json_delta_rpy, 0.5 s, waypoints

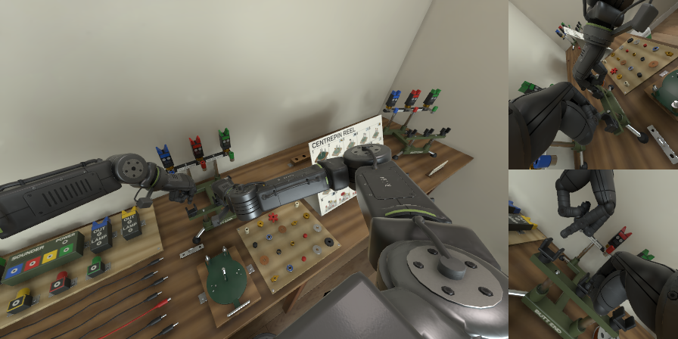R 522 -140 974, 33 4 -94, 94 9 33, 0, tips 18 37 68, 15 40 105, 5 37 63, -8 34 56, -19 32 50. L 529 -50 1012, 0 0 -100, -6 100 0, 0, tips 18 -37 68, 15 -40 105, 5 -37 62, -9 -33 55, -19 -33 50. Base. Head -30 43. Camera 125 -43 1475, 63 -37 -68, -51 -86 0

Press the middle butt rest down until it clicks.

{"right": {"position": {"x": -0.5, "y": -0.9, "z": -5.7}, "rotation": {"roll": -0.1, "pitch": 0.2, "yaw": 0.0}, "thumb": {"thumb_x": 0.0, "thumb_y": 0.1, "thumb_z": 0.0}, "index": {"index_x": 0.0, "index_y": 1.0, "index_z": 0.0}, "middle": {"middle_x": 0.1, "middle_y": 0.4, "middle_z": -0.2}, "ring": {"ring_x": 0.2, "ring_y": -0.2, "ring_z": 0.3}, "little": {"little_x": 0.4, "little_y": 0.0, "little_z": 0.0}}, "left": {"position": {"x": -0.3, "y": 0.4, "z": 0.4}, "thumb": {"thumb_x": 0.0, "thumb_y": 0.5, "thumb_z": -0.2}, "index": {"index_x": 0.0, "index_y": 0.1, "index_z": 0.2}, "middle": {"middle_x": 0.0, "middle_y": 0.0, "middle_z": -0.1}, "ring": {"ring_x": 0.0, "ring_y": 0.0, "ring_z": -0.1}, "little": {"little_x": 0.0, "little_y": 0.0, "little_z": -0.1}}, "base": {"forward": -0.1, "left": 0.0, "turn_left": 0.0}, "head": {"pan": 0.1, "tilt": 0.0}}
